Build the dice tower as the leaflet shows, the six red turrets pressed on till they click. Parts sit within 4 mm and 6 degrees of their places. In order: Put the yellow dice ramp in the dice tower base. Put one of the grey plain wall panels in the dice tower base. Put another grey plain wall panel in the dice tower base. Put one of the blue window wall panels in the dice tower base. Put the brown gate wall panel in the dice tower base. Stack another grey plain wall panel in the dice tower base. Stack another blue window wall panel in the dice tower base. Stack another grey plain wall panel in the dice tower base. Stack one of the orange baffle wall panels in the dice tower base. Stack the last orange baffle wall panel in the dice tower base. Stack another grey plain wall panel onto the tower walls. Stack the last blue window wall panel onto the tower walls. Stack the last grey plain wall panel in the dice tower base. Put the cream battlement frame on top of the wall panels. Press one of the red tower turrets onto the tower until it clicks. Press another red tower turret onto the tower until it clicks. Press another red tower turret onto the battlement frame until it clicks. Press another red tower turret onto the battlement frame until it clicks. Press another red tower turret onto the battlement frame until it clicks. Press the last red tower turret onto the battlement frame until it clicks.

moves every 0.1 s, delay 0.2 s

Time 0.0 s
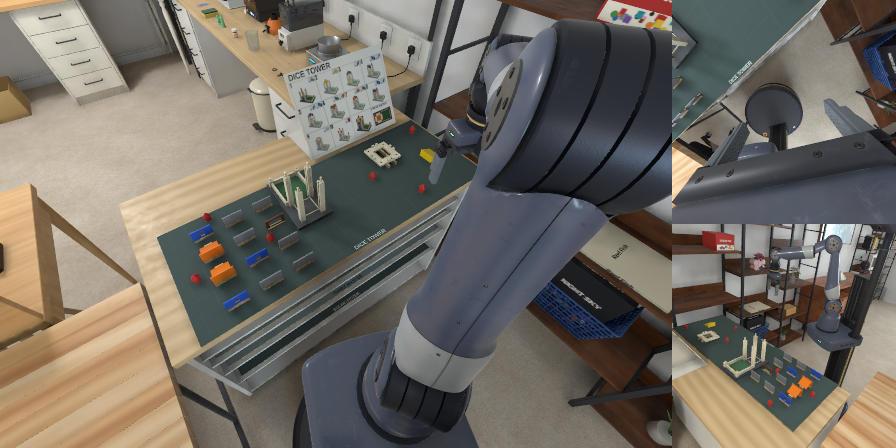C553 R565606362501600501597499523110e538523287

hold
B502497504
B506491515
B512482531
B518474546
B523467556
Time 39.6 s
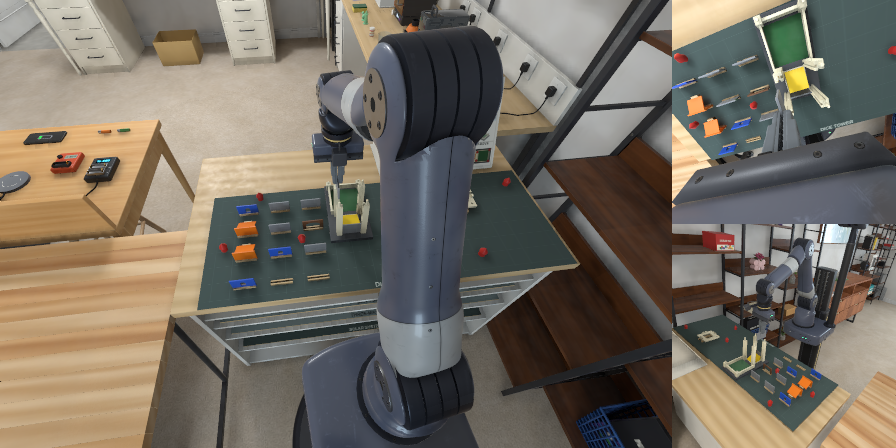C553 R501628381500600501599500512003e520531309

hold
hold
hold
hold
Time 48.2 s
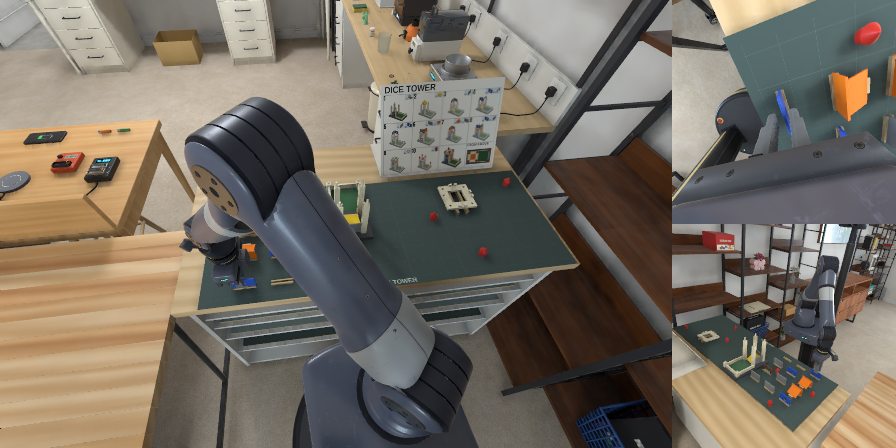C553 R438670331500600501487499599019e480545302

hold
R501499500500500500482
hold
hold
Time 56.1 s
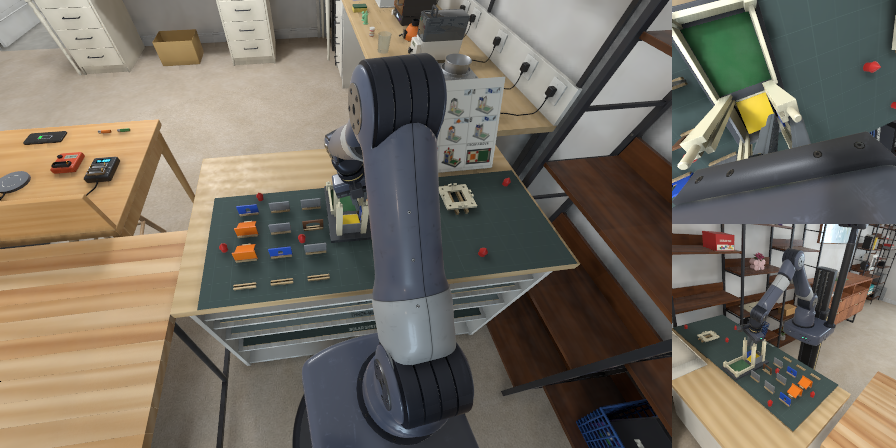C553 R519657385525597501596475512019e517543326

R500471500498500514500
R499471499498500512500
R495471499499502509500
R485473497500510504500
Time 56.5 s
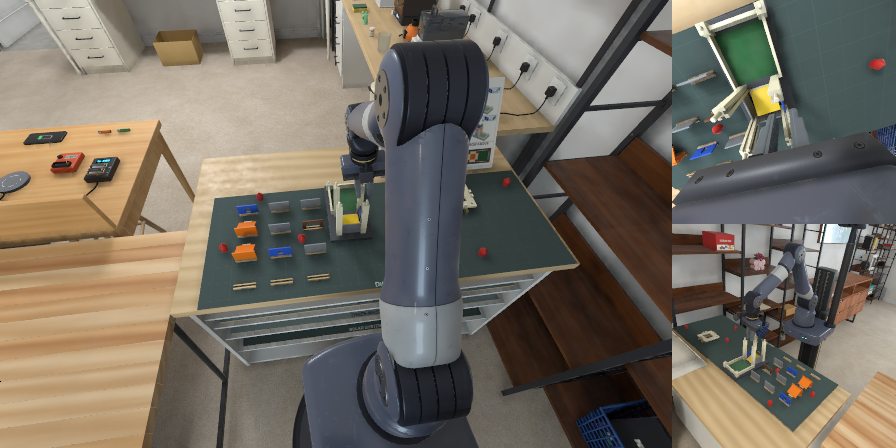C553 R519644385506600499599494512019e523537319

R473479496500520501500
R466486496500529499500
R467495495500535499500
R468503495500538499500
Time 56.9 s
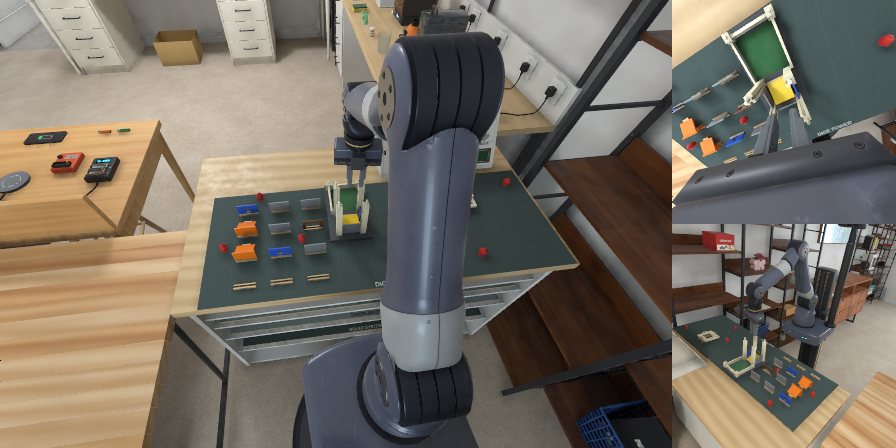C553 R510634384499600499600500491019e523533314

R468508495500539500500
R470512496501538500500
R473517496501538499500
R476522496500538500500
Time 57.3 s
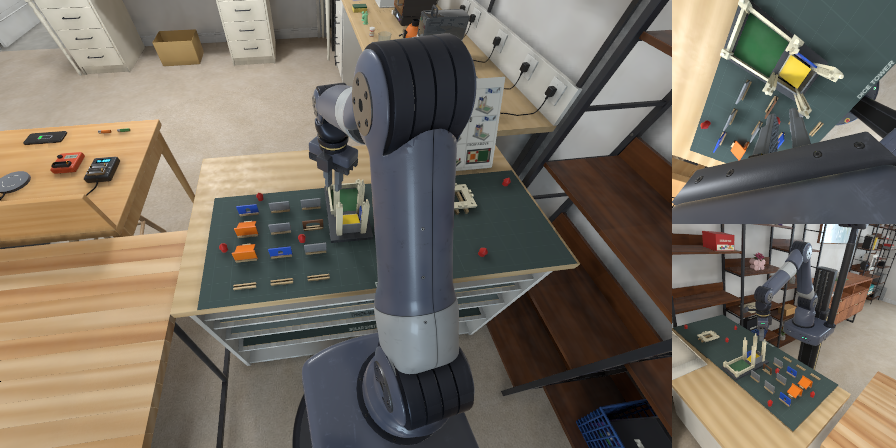C553 R496636382500600499579499439019e518534313

R479525496501537500500
R483531496501534500500
R486536497500530500500
R492534498500518500500
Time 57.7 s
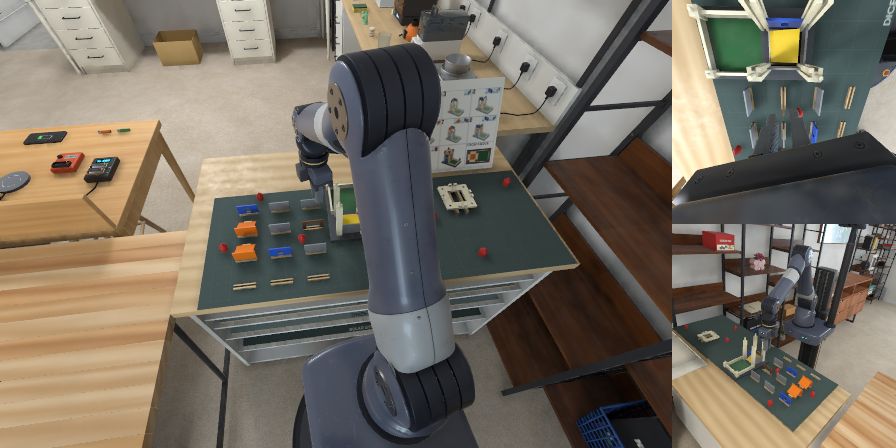C553 R486646381500600500535500406019e512538317

R496528499501507500500
R499517499
R500510499
hold
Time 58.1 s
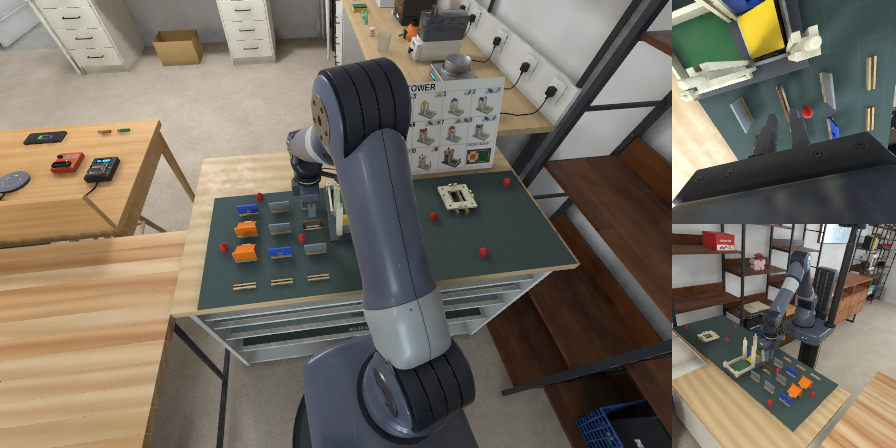C553 R482660380500600500513500401019e507544323

R501501499
hold
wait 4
R501505500
R501511500
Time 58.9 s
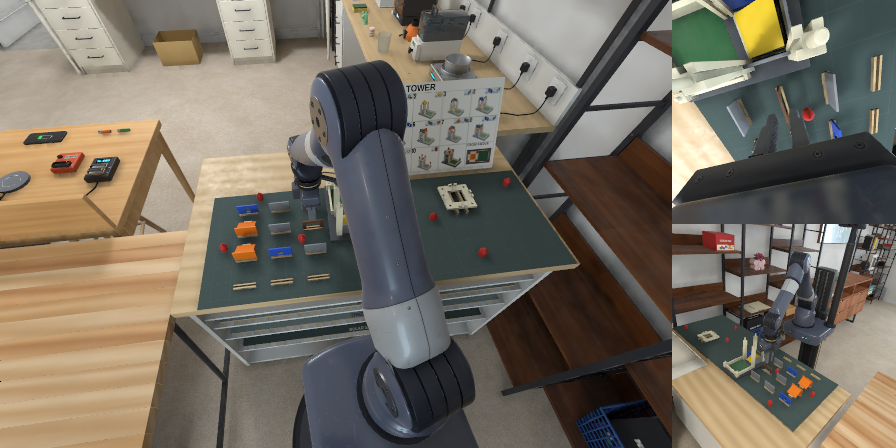C553 R482661380500600500513500401019e506545324

R500517500
R500519499
R501515499
R501508499
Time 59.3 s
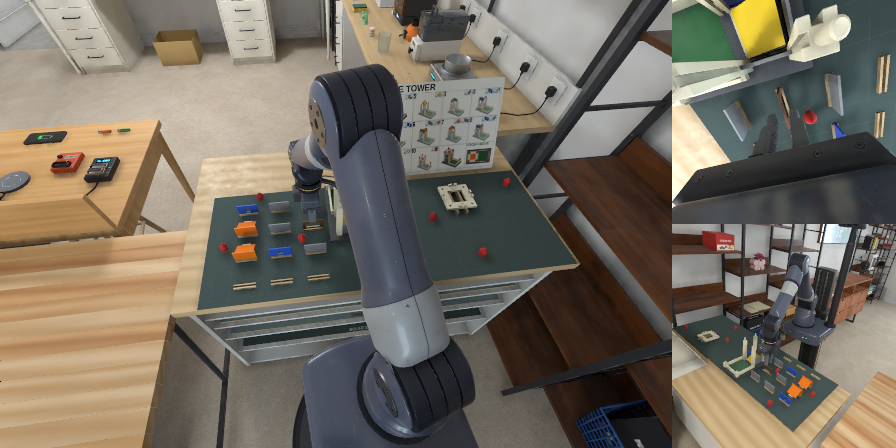C553 R482666380500600500513500401019e505547327

R501503500
hold
hold
R501499499500500500481
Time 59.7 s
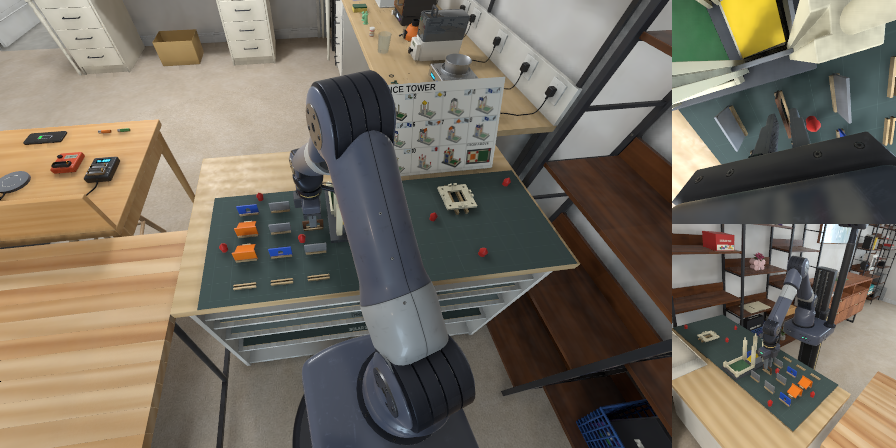C553 R482671380500600500513500401019e504550329

hold
hold
hold
hold
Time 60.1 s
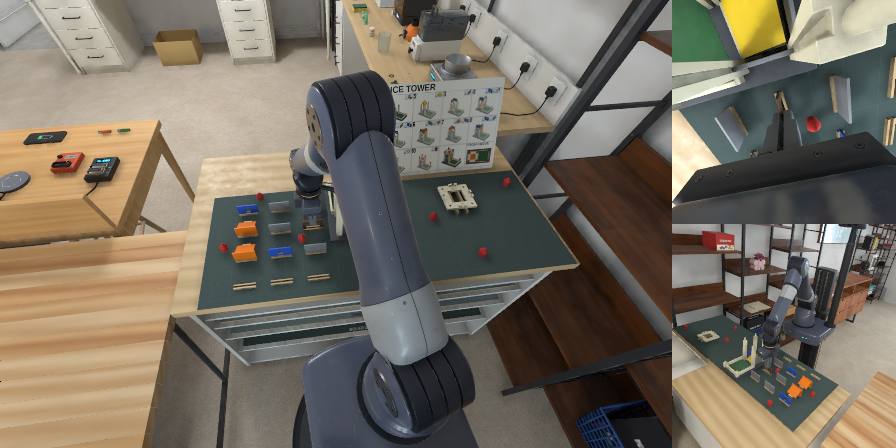C553 R482671380500600500513500401004e504550329

hold
R500493499
R500484500
R501471500
R503461500
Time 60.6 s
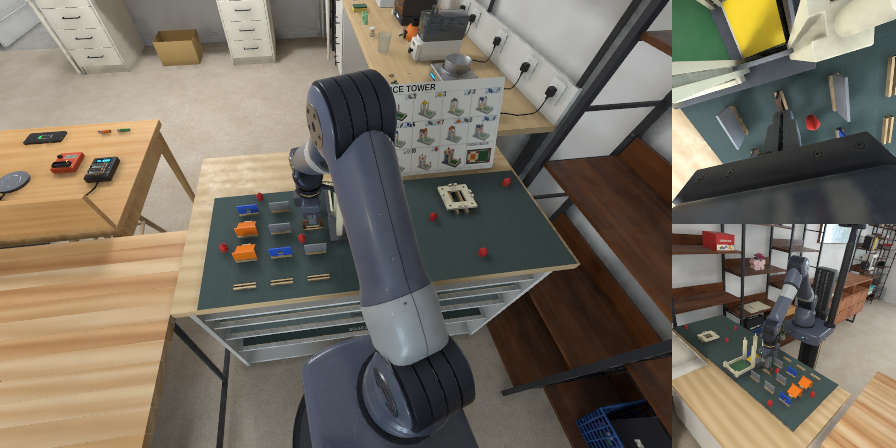C553 R482669380500600500513500401003e505549328

R505452501
R507448502
R509447504
R512449505500501500500
